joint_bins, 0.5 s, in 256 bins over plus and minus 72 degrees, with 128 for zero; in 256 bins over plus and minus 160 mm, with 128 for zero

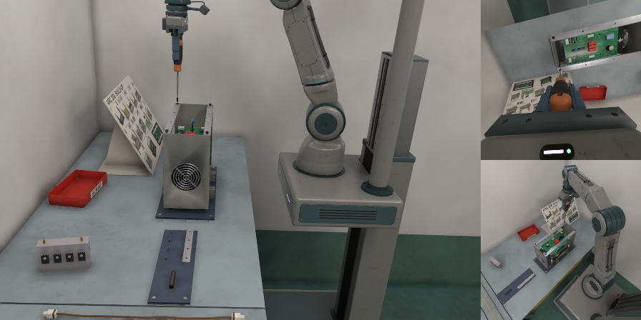R joints 11 17 -14 79 4 85 162, 520 -183 412, 0 0 -100, 12 99 0, 31. Torso joints 505. Base. Camera 388 1250 639, -6 -92 -38, -100 4 6

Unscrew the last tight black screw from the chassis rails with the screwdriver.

128 128 128 130 128 126 125 50 128 128 128 128
